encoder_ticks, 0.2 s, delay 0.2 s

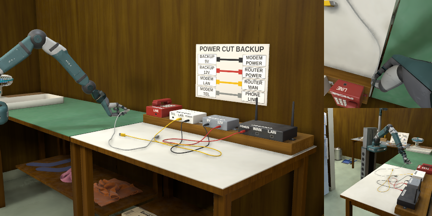R joints 5 43 99 -8 -170, 753 -78 85, 98 -18 -12, -10 14 -98, 0, tips 16 37 123, 16 57 125, 7 45 63. Torso joints 575. Base. Camera 72 -1992 453, 42 89 -17, 90 -43 -1
2102,2537,3172,1958,111,0,16,37,123,16,57,125,7,45,63,575,0,0,2048

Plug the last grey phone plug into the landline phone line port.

2175,2592,3066,2009,114,0,16,50,119,18,41,119,7,45,64,575,0,0,2048
